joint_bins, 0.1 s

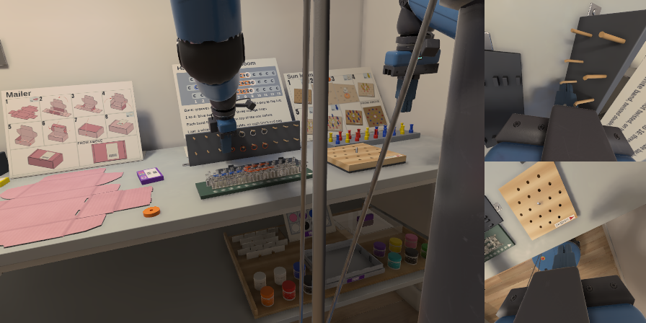R joints -5 -2 119 -1 -109 5, 435 -187 163, 14 0 -99, 0 -100 0, 2. L joints 4 14 74 -3 -63 104, 616 259 49, 42 7 -90, 86 28 42, 1. Torso joints 755. Base. Camera -223 172 250, 96 4 -28, 2 -100 -8

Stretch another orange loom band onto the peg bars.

128 128 128 128 128 128 16 128 127 131 128 126 128 12 128 128 128 128
